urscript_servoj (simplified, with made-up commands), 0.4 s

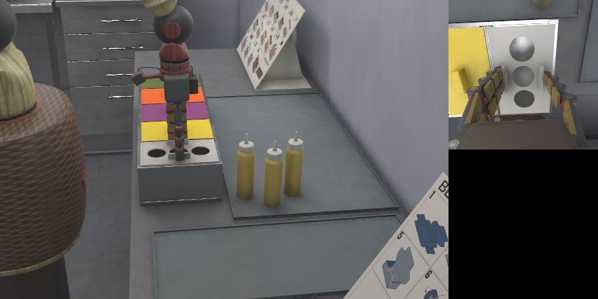R joints 4 0 43 114 0 23 -7, 424 -24 125, 1 0 -100, 4 -100 0, 71. Torso joints 355. Base. Camera 424 -1225 749, 8 88 -47, 100 -8 1
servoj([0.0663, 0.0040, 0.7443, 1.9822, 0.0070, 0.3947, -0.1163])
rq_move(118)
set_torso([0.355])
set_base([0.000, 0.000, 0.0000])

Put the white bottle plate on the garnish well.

servoj([0.0671, 0.0045, 0.7450, 1.9822, 0.0106, 0.3935, -0.1210])
rq_move(95)
